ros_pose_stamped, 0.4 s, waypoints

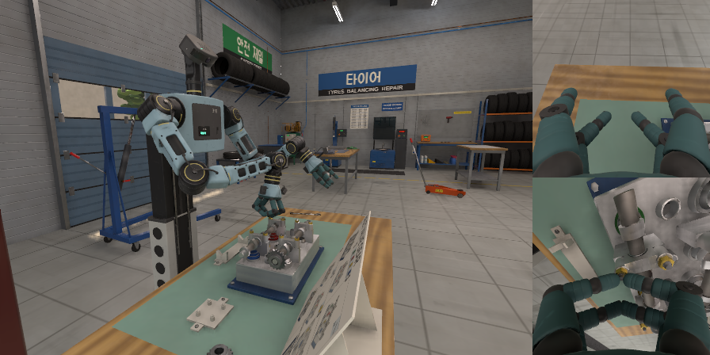R 414 -77 141, -7 -23 -97, 95 -31 0, 3, tips 19 -9 109, 19 10 109, -19 4 106, -19 -4 106. L 592 204 245, 70 3 -71, 2 -100 -2, 112, tips 19 66 131, 19 -66 131, -19 -22 132, -19 23 131. Base. Camera 805 -949 463, -40 90 -17, 91 41 -1
right_pose: {position: {x: 0.4141, y: -0.0768, z: 0.1411}, orientation: {x: 0.803, y: 0.583, z: -0.096, w: 0.071}}
right_gripper: {position: 0.0027}
right_thumb: {thumb_x: 0.0186, thumb_y: -0.0089, thumb_z: 0.1091}
right_index: {index_x: 0.0186, index_y: 0.0099, index_z: 0.1091}
right_middle: {middle_x: -0.0186, middle_y: 0.0045, middle_z: 0.1062}
right_ring: {ring_x: -0.0186, ring_y: -0.0045, ring_z: 0.1059}
left_pose: {position: {x: 0.5925, y: 0.2042, z: 0.2450}, orientation: {x: -0.925, y: -0.008, z: -0.381, w: 0.012}}
left_gripper: {position: 0.1117}
left_thumb: {thumb_x: 0.0189, thumb_y: 0.0661, thumb_z: 0.1311}
left_index: {index_x: 0.0186, index_y: -0.0664, index_z: 0.1314}
left_middle: {middle_x: -0.0186, middle_y: -0.0220, middle_z: 0.1315}
left_ring: {ring_x: -0.0186, ring_y: 0.0226, ring_z: 0.1312}
base: {forward: 0.0000, left: 0.0000, turn_left: 0.000}

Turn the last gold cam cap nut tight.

right_pose: {position: {x: 0.4093, y: -0.0752, z: 0.1396}, orientation: {x: 0.875, y: 0.470, z: -0.105, w: 0.057}}
right_gripper: {position: 0.0000}
right_thumb: {thumb_x: 0.0186, thumb_y: 0.0080, thumb_z: 0.0918}
right_index: {index_x: 0.0186, index_y: -0.0139, index_z: 0.0818}
right_middle: {middle_x: -0.0186, middle_y: -0.0147, middle_z: 0.0847}
right_ring: {ring_x: -0.0186, ring_y: 0.0146, ring_z: 0.0847}
left_pose: {position: {x: 0.5927, y: 0.2040, z: 0.2448}, orientation: {x: -0.924, y: -0.008, z: -0.381, w: 0.013}}
left_thumb: {thumb_x: 0.0189, thumb_y: 0.0658, thumb_z: 0.1304}
left_index: {index_x: 0.0186, index_y: -0.0663, index_z: 0.1315}
left_middle: {middle_x: -0.0186, middle_y: -0.0222, middle_z: 0.1316}
left_ring: {ring_x: -0.0186, ring_y: 0.0227, ring_z: 0.1311}
